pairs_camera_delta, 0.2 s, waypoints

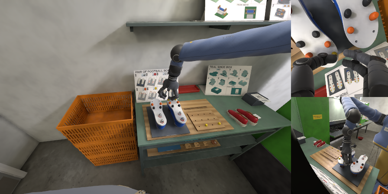R 172 12 779, -6 75 66, -89 -34 30, 14, tips 0 -18 154, 15 19 160, -15 18 160. Base. Camera 640, 0 -77 -63

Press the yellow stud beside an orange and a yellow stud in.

position x=-2 y=+8 z=+7 rotation rx=+0.1 ry=-0.5 rz=+0.4 grip=+5 thumb thumb_x=+0 thumb_y=-4 thumb_z=+8 index index_x=+0 index_y=+0 index_z=+0 middle middle_x=+0 middle_y=+0 middle_z=+0 | base forward=+0 left=+0 turn_left=+0.0
